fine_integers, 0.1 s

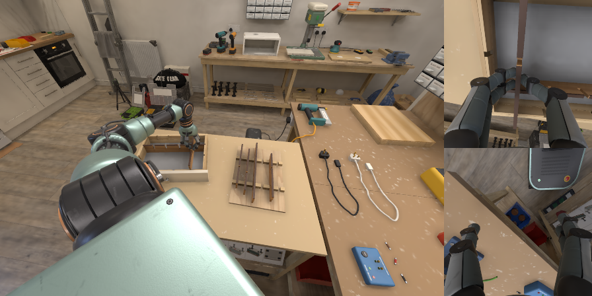R 237 -263 61, 2 -7 -100, -1 100 -7, 126, tips 0 -75 146, 12 74 147, -12 74 147. L 399 640 97, 3 -3 -100, -77 64 -4, 2, tips 0 10 145, 12 -9 146, -12 -9 146. Base. Head 49 45. Camera 105 63 721, 46 53 -71, 75 -66 0
23672,-26279,6125,-157,31246,-1157,12610,0,-7489,14558,1152,7363,14674,-1151,7363,14674,39858,64026,9712,-13334,28260,-644,205,0,1047,14454,1151,-856,14581,-1151,-882,14600,0,0,0,8535,7890

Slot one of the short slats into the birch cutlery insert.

23651,-26311,6121,-157,31254,-1138,12610,0,-7487,14559,1151,7360,14675,-1152,7360,14675,39878,64050,9496,-13328,28251,-624,0,0,-932,13457,1152,813,13715,-1151,658,13855,4,-4,-1,8533,7890
